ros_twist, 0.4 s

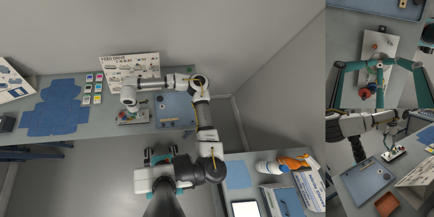R 428 129 896, 0 0 -100, -93 36 0, 14, tips 0 -13 199, 12 7 199, -12 7 199. Base. Camera 107 -9 1789, 36 -4 -93, -12 -99 0

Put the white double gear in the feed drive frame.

twist: {linear: {x: 0.000, y: 0.001, z: -0.002}, angular: {x: 0.00, y: 0.00, z: 0.00}}
gripper: {position: 0.000}
thumb: {thumb_x: 0.000, thumb_y: 0.000, thumb_z: 0.000}
index: {index_x: 0.000, index_y: 0.000, index_z: 0.000}
middle: {middle_x: 0.000, middle_y: 0.000, middle_z: 0.000}
cmd_vel: {linear: {x: 0.000, y: 0.000}, angular: {z: 0.000}}
